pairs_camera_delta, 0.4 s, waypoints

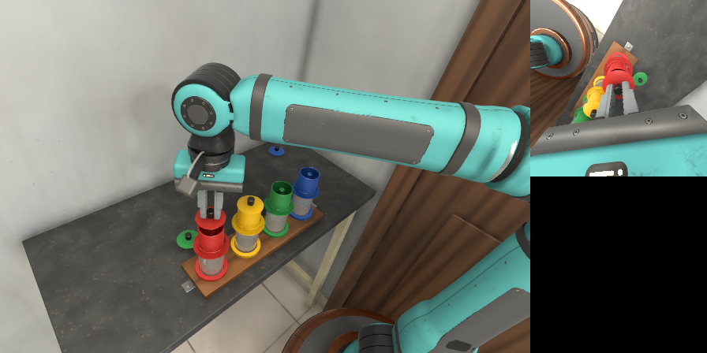R -102 65 549, -12 76 63, -99 -8 -8, 14. Camera 613, 12 -76 -63

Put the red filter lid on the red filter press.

position x=-1 y=+11 z=+10 grip=-14
